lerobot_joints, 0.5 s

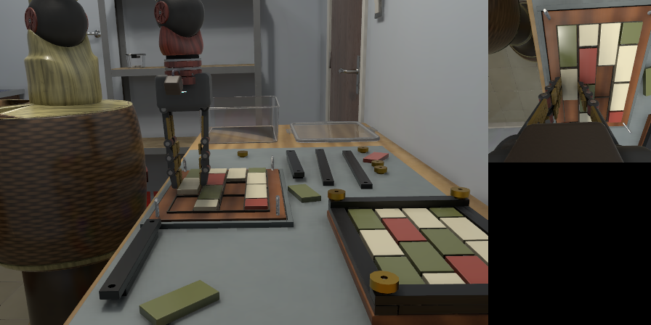R joints 57 6 39 111 0 23 -129, 258 -352 56, 0 0 -100, 95 -31 0, 35. Torso joints 255. Camera 140 -1132 268, 26 93 -24, 96 -28 -3
{"j1.pos": 57.3, "j2.pos": 6.5, "j3.pos": 38.7, "j4.pos": 111.4, "j5.pos": 0.2, "j6.pos": 23.1, "j7.pos": -129.2, "grip.pos": 26, "t1.pos": 255.5}

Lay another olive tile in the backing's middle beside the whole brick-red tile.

{"j1.pos": 57.3, "j2.pos": 6.5, "j3.pos": 38.7, "j4.pos": 111.4, "j5.pos": 0.2, "j6.pos": 23.1, "j7.pos": -129.3, "grip.pos": 38, "t1.pos": 255.5}
